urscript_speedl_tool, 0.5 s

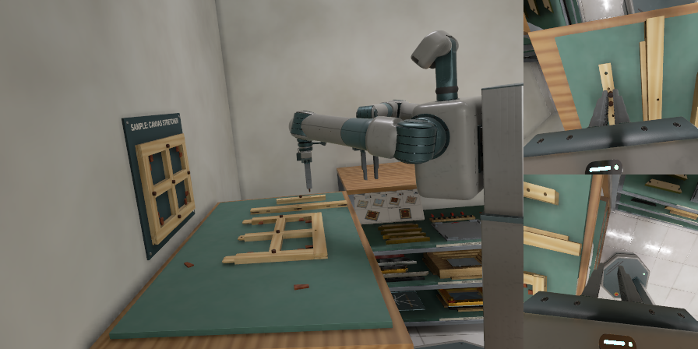R 420 341 1577, -1 100 0, 100 1 -3, 33. L 177 385 1739, -1 100 0, -12 0 -99, 12. Base. Camera 1314, -2 17 98, 99 12 0

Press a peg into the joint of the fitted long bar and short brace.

speedl(in_tool([0.000, 0.000, 0.000, 0.00, 0.00, 0.00]), a=5) # right
rq_move(189) # right
speedl(in_tool([0.007, 0.261, -0.033, 0.00, 0.00, 0.00]), a=5) # left
rq_move(255) # left
set_base([0.000, 0.000, 0.000])
